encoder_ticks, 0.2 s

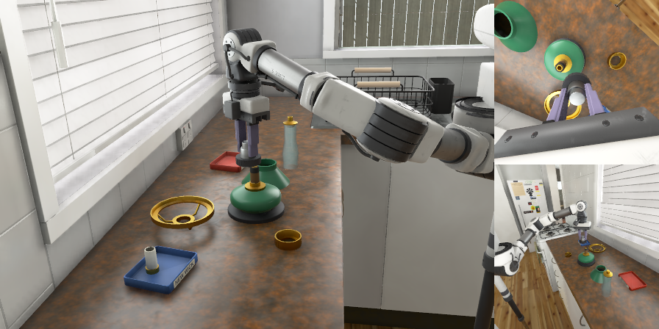R joints -53 108 72 90 71 107 -87, 743 45 177, 0 -1 -100, -70 71 0, 31. Torso joints 581. Base. Camera 573 1006 513, 16 -92 -36, -99 -16 -4
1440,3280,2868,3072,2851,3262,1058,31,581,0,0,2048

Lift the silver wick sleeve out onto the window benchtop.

1424,3270,2874,3076,2865,3256,1378,19,581,0,0,2048
